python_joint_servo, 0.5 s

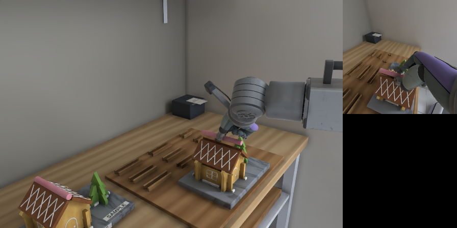R joints -14 88 137 -47 -74 124, 766 37 166, 53 -2 -85, -2 -100 1, 0, tips 15 39 121, 16 62 122, 7 33 70, -8 28 64, -17 31 57. Torso joints 695. Base. Camera 433 658 506, 59 -72 -37, -78 -63 -2
arm.servo_j([-0.247, 1.527, 0.137, -0.812, -1.289, 2.169])
arm.gripper.move(0.000)
arm.move_thumb(0.015, 0.039, 0.121)
arm.move_index(0.016, 0.062, 0.122)
arm.move_middle(0.007, 0.033, 0.070)
arm.move_ring(-0.008, 0.028, 0.064)
arm.move_little(-0.017, 0.031, 0.057)
torso.move(0.695)
base.move(0.000, 0.000, 0.000)

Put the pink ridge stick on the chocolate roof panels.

arm.servo_j([-0.245, 1.522, 0.137, -0.811, -1.282, 2.176])
arm.move_thumb(0.016, 0.047, 0.118)
arm.move_index(0.017, 0.054, 0.120)
arm.move_middle(0.007, 0.032, 0.071)
arm.move_little(-0.016, 0.031, 0.058)
